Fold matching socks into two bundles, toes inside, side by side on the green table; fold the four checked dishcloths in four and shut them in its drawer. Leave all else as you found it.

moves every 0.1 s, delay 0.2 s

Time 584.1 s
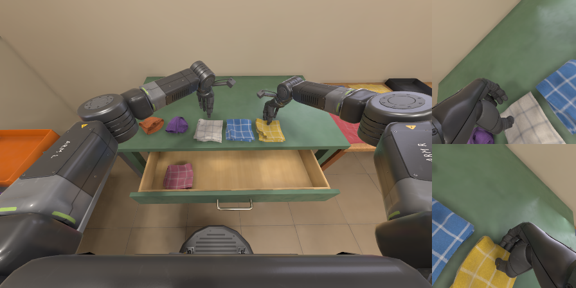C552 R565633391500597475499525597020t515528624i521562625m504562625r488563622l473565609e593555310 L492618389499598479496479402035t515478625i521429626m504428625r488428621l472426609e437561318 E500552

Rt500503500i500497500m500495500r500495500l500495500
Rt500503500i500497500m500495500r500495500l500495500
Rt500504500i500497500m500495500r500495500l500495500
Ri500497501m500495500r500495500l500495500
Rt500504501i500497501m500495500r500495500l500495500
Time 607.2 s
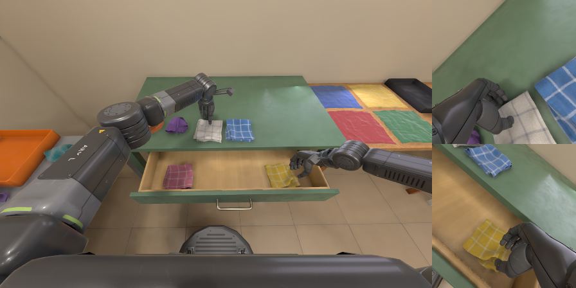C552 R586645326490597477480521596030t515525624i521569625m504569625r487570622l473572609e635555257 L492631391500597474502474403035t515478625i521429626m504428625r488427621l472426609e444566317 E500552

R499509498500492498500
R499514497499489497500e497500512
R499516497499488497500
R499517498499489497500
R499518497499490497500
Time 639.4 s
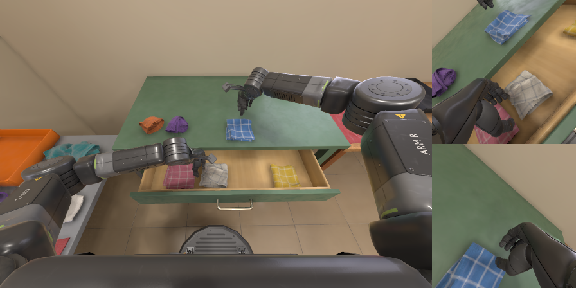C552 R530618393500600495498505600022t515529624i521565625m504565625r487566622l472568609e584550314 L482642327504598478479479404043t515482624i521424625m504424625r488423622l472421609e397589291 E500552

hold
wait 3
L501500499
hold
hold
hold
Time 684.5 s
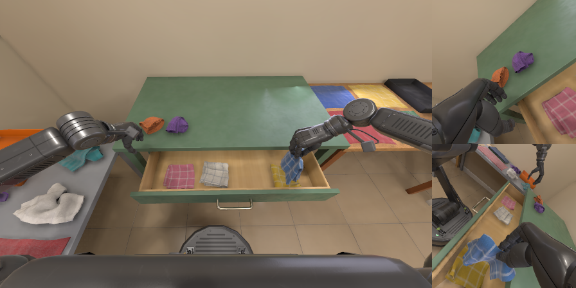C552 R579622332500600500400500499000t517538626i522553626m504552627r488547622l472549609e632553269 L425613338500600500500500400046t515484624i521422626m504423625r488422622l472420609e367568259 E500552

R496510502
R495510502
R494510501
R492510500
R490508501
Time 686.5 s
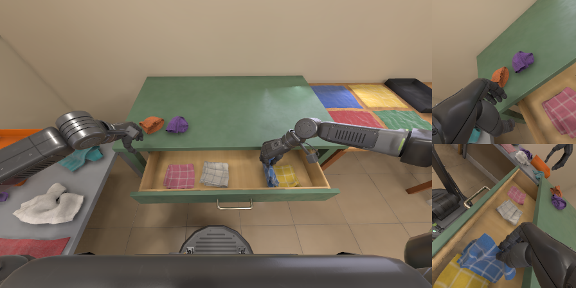C552 R556643334514599500401514498000t517538626i522553626m504552627r488547622l472549609e621558287 L425613338500600500500500400046t515484624i521422626m504423625r488422622l472420609e367568259 E500552

R487511500500500496500e487499515
R487511500500500496500
R487511499500500495500
R488511499500500495500
R488510500501500496500
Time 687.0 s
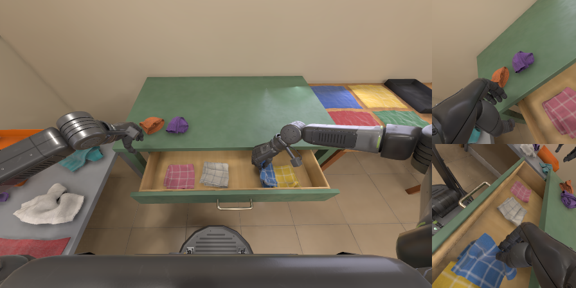C552 R550650334522598500402522498000t517538626i522553626m504552627r488547622l472549609e614559294 L425614338500600500500500400046t515484624i521422626m504423625r488422622l472420609e367569259 E500552

R488511500501500496500
R488510499500500495500
R488510499500500495500
R488510499500500495500
R489510499500500495500
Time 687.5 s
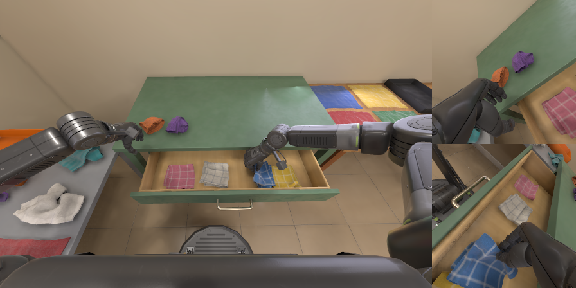C552 R544655334530595501405530498000t517538626i522552626m504552627r488547622l472549609e607560301 L425614338500600500500500400046t515484624i521422626m504423625r488422622l472420609e368569259 E500552

R489508499501500495500
R489507500501500496500
R489507500500500496500e483501511
R490507499500500496500e482501511
R490506499500500497500
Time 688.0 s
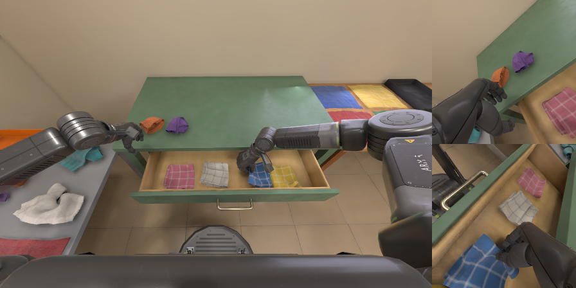C552 R538660334538593501407538498000t517538626i522552626m504552627r488547622l472549609e599562306 L425614338500600500500500400046t515484624i521422626m504423625r488422622l472420609e368569259 E500552

R491505499500500498500
R492504499500500498500
R492503500
R495501500500500499500
R499500499
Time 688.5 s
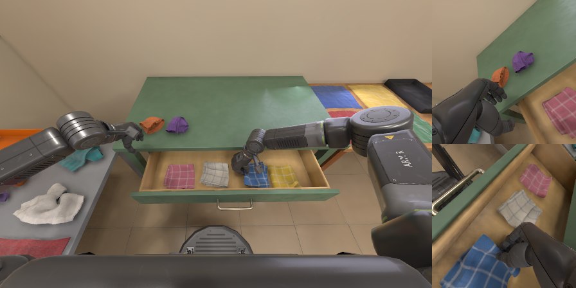C552 R533663334542591501409542498000t517538626i522552626m504552627r488547622l472549609e592563310 L425614338500600500500500400046t515484624i521422626m504423625r488422622l472420609e368568259 E500552

hold
hold
hold
R499499500i497480491
R496499500t501526489i498488495m500495496r499504500l499505501
R494499499t499506496i499502498m500507499r499509500l499513501
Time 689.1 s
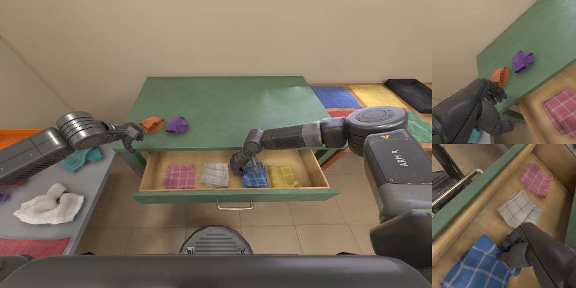C552 R533663334542591501409542498000t517538626i522553626m504552627r488547622l472549609e592564310 L425614338500600500500500400046t515484624i521422626m504423625r488422622l472420609e368568259 E500552

R494499499t498491499i499512500m500513500r499520502l500520501
R493499499t498488499i499513499m500511499r500515501l501514500
R492498499t499487500i500512499m500509499r501509499l501507499
R491497499t500494500i500504500m500504500
R491497500t500499500m500501500r500501499
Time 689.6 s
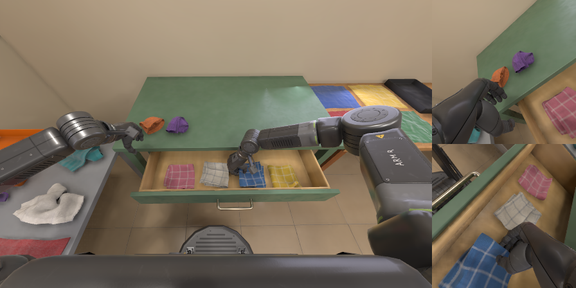C552 R529663334542591500409542498022t515528624i521566625m504565625r487566623l472568610e589564311 L425614338500600500500500400046t515484624i521422626m504423625r488422622l472420609e368568259 E500552

R492496500i500499500
R493496499
R493495499
R494494499
R496493499
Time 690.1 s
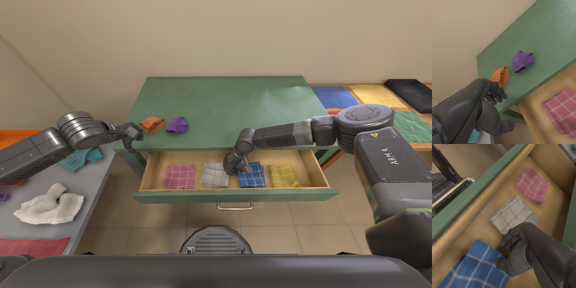C552 R525661334542591501409542498024t515527624i521566625m504566625r487567622l472568609e586564312 L425614338500600500500500400046t515484624i521422626m504423625r488422622l472420609e368568258 E500552

R497494499
R499496500
hold
hold
hold
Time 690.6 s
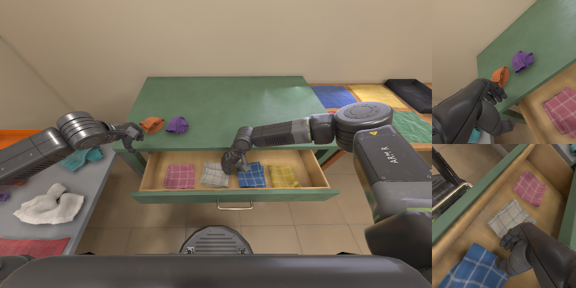C552 R523659334542591501409542498024t515527624i521567625m504566625r487567622l472568609e585563313 L425614338500600500500500400046t515484624i521422626m504423625r488422622l472420609e368569259 E500552

hold
R501491498501500503500e505493499
R501482497501500505500
R502476498500500507500
R503475498500501508500
R506473498500502509500
R510473497500503510500
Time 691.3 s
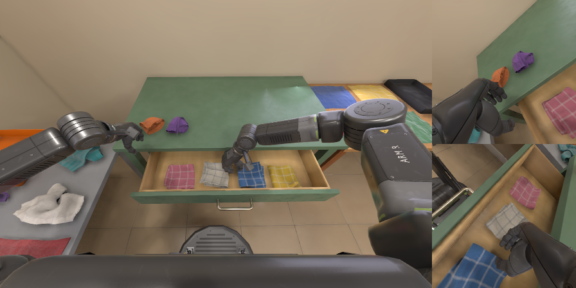C552 R523652333535594501406535499024t515527624i521567625m504566625r487567622l472568609e592559311 L425614338500600500500500400046t515484624i521422626m504423625r488422622l472420609e368569259 E500552

R514473497501505510500
R518475496501506510500
R521477496500507509500e532491477
R524479496500508508500e531491475
R523482496500508508500
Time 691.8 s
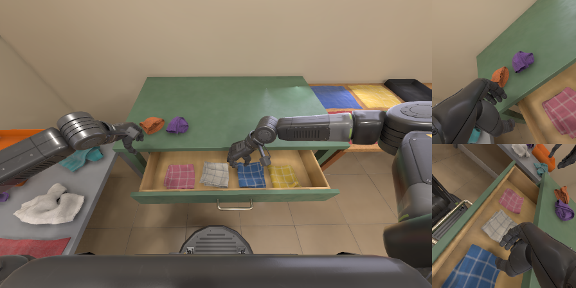C552 R528639332519598500402519506024t515527624i521567625m504566625r487567622l472568609e608555301 L425614338500600500500500400046t515484624i521422626m504423625r488422622l472420609e368569259 E500552

R521485496500508507500
R513491498
R505496499
hold
hold
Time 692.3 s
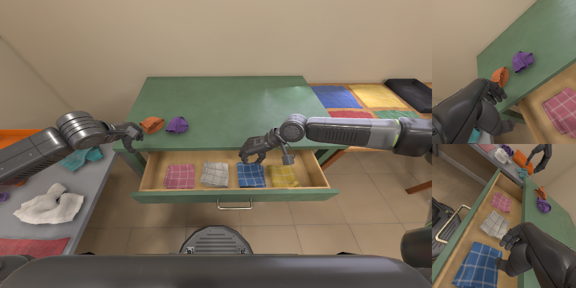C552 R537632331508600499402508518024t515527624i521567625m504566625r487567622l472568609e618553292 L425613338500600500500500400046t515484624i521422626m504423625r488422622l472420609e367568259 E500552

hold
hold
R501500500
hold
R500500500
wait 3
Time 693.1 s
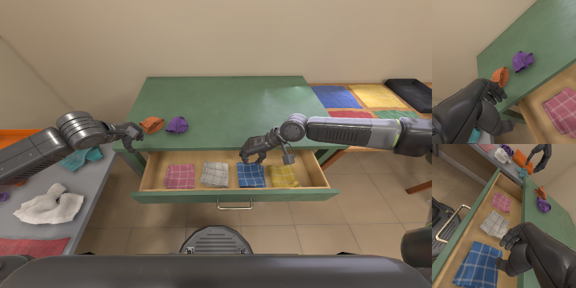C552 R537632331509600499402509518024t515527624i521567625m504566625r487567622l472568609e618553292 L425613338500600500500500400046t515484624i521422626m504423625r488422622l472420609e368568259 E500552

R505499499500504501500t500505500i500496500m500496500r500495500l500495500
R510499499500508501500
R514500498500511501500i500496500m500496500r500495500l500495500
R515500499501512501500t500503500i500496500m500496500r500497500l500497500
R516500499501513501500t501506498i500497499m500499499
R517499499501513501500t500501500i500499500m500499500
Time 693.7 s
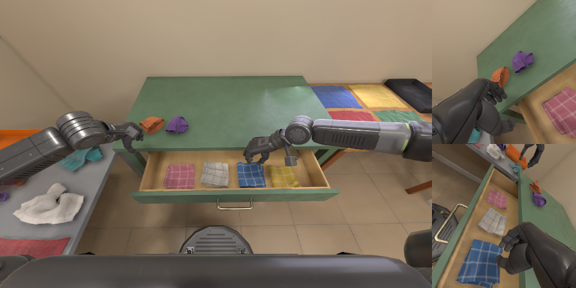C552 R542633331507600498406507533013t515533624i521561625m504561625r487560622l472562609e621553287 L425613338500600500500500400046t515484624i521422626m504423625r488422622l472420609e367568259 E500552

R518500499500514501500t500504499i500498500m500499500
R519500499500515501500t501512496i500494498m500496499
R520500499500515501500t500499501i500499501m500499501e511497482
R521500499501516501500t500501500i500499500m500499500
R521500500501516501500t499493503i500503501m500501501
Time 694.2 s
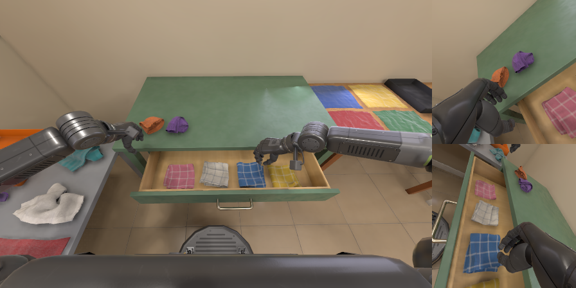C552 R552633331504600497417505556004t516540623i521558625m504559625r487560622l472562609e627553278 L425614338500600500500500400046t515484624i521422626m504423625r488422622l472420609e367569259 E500552

R521502499501517501500
R521501499501517501500
R522501499500517501500
R522501500500516501500
R522502500501516500500
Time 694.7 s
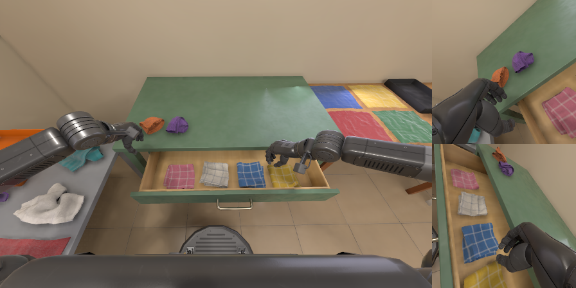C552 R561634330502600498435503576009t515535625i521559625m504559625r487560622l472562609e632554268 L425614339500600500500500400046t515484624i521422626m504423625r488422622l472420609e367569259 E500552

R522503500501517500500
R522504500501516500500
R521505500501516500500
R521505500501515500500
R520506500501515500500
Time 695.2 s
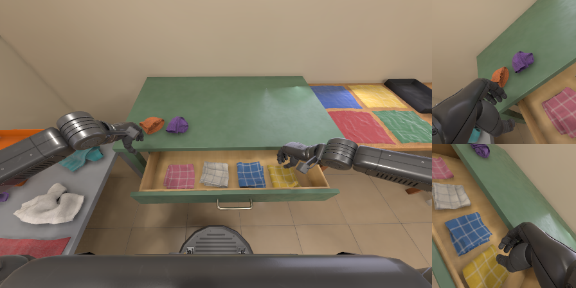C552 R573636330501600499462501592010t515535625i521559625m504559625r487560622l472562609e635555260 L425614339500600500500500400046t515484624i521422626m504423625r488422622l472420609e367569259 E500552

R520506501501514500500
R518505501500513500500
R517505501500512500500
R515505500501511500500
R513504500501510500500
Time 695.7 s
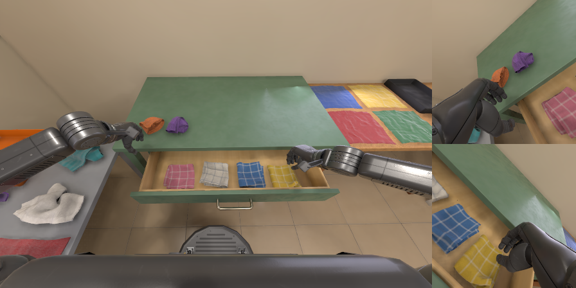C552 R582639331500600499483500598010t515535625i521559625m504559625r487560622l472562609e636556256 L425614339500600500500500400046t515484624i521422626m504423625r488422622l472420609e367569259 E500552

R508502500
hold
hold
hold
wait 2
R499499501
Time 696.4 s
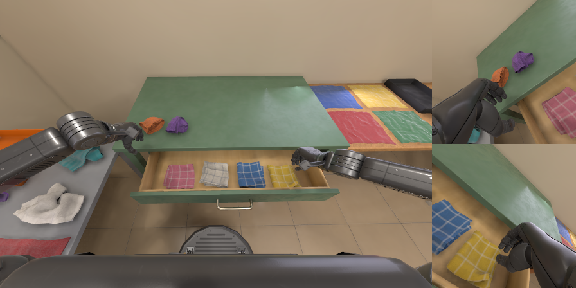C552 R586640331500600500491500600010t515535625i521559625m504559625r487560622l472562609e636556255 L425614339500600500500500400046t515484624i521422626m504423625r488422622l472420609e367569259 E500552

R498499501
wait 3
R501501500499501500500
R502503500497501500500
R503504501495501500500
R503505502495501499500
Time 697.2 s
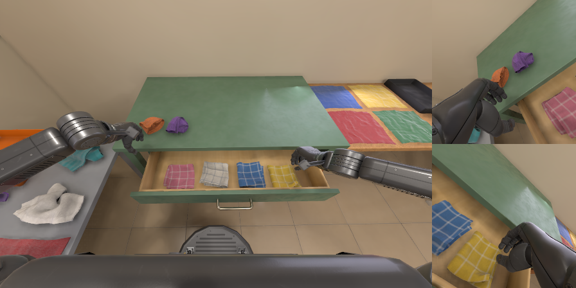C552 R585640331500600499492501600010t515535625i521559625m504559625r487560622l472562609e636556256 L425614339500600500500500400046t515484624i521422626m504423625r488422622l472420609e367569259 E500552

R503505502495501499500
R502505501495500499500
R502504501495500500500
R502505500495501500500
R503505501495501500500e497498510
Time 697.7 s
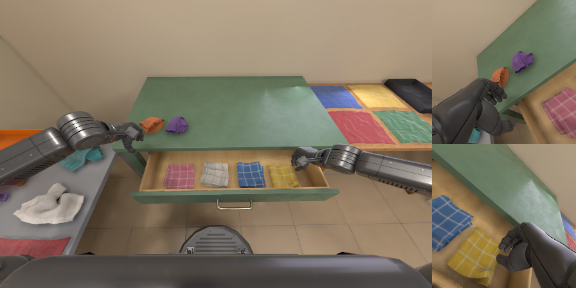C552 R587643331501599490493510599010t515535625i521559625m504559625r487560622l472562609e635557259 L425614339500600500500500400046t515484624i521422626m504423625r488422622l472420609e367569259 E500552

R502505501495501500500
R502505501496501499500
R502505500496501499500
R502505500496500500500
R502505501496500500500
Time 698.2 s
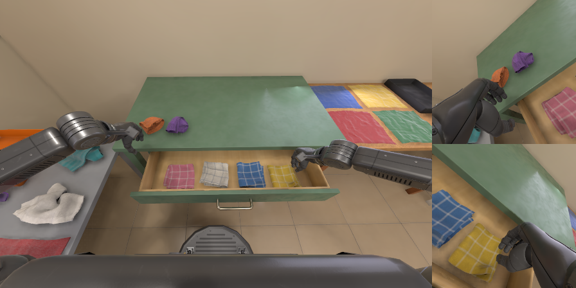C552 R588646331501598482495518598010t515535625i521559625m504559625r487560622l472562609e634556263 L425614338500600500500500400046t515484624i521422626m504423625r488422622l472420609e367569259 E500552

R502505501496501500500
R502505501497501500500
R502505500497501500500
R501505500497500500500
R501505500497500499500
